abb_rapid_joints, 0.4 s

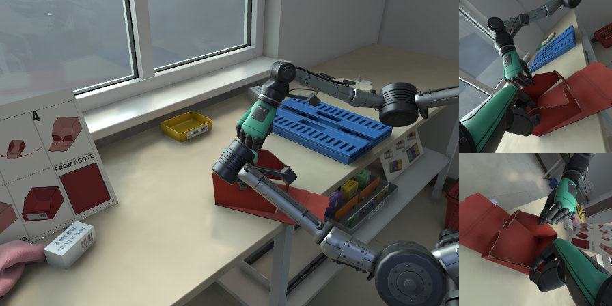R joints 70 11 -37 64 56 -83 -53, 650 -51 882, 19 -16 -97, 19 98 -12, 0, tips 13 36 123, 18 47 123, 6 45 63, -10 43 56, -22 42 51. L joints 59 20 -25 70 78 -79 -64, 629 87 881, 17 -26 -95, -13 95 -28, 0, tips 15 -43 122, 17 -54 124, 7 -45 63, -10 -43 56, -22 -41 51. Torso joints 201. Base. Camera 385 792 1410, 32 -80 -51, -93 -37 0
T_ROB_R: MoveAbsJ [70.2,11.0,-36.9,64.2,56.1,-83.3,-53.2], vmax, fine, tool0;
T_ROB_R: g_MoveTo 0.0;
T_ROB_R: Set_thumb [13.2,35.6,123.2];
T_ROB_R: Set_index [17.6,46.6,123.0];
T_ROB_R: Set_middle [6.4,45.1,62.5];
T_ROB_R: Set_ring [-9.9,43.2,55.7];
T_ROB_R: Set_little [-21.8,41.9,51.3];
T_ROB_L: MoveAbsJ [58.6,19.9,-24.7,70.3,78.1,-78.8,-64.1], vmax, fine, tool0;
T_ROB_L: g_MoveTo 0.0;
T_ROB_L: Set_thumb [14.5,-42.8,121.9];
T_ROB_L: Set_index [17.1,-54.1,123.7];
T_ROB_L: Set_middle [6.8,-44.7,62.6];
T_ROB_L: Set_ring [-10.2,-42.6,56.2];
T_ROB_L: Set_little [-22.1,-41.4,50.8];
Set_torso [201.1];
Set_base [0.0,0.0,0.0];

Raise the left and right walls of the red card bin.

T_ROB_R: MoveAbsJ [69.7,10.5,-37.5,65.2,53.5,-82.3,-47.8], vmax, fine, tool0;
T_ROB_R: Set_thumb [20.4,61.8,111.2];
T_ROB_R: Set_index [22.4,25.5,110.0];
T_ROB_R: Set_middle [6.4,44.4,63.3];
T_ROB_R: Set_ring [-10.0,43.5,55.5];
T_ROB_R: Set_little [-21.3,41.5,51.6];
T_ROB_L: MoveAbsJ [59.9,19.5,-24.7,67.7,79.2,-80.5,-66.6], vmax, fine, tool0;
T_ROB_L: Set_thumb [20.2,-64.5,111.0];
T_ROB_L: Set_index [20.9,-31.5,111.9];
T_ROB_L: Set_middle [6.7,-44.6,63.1];
T_ROB_L: Set_ring [-10.3,-42.8,56.1];
T_ROB_L: Set_little [-21.8,-41.4,50.7];
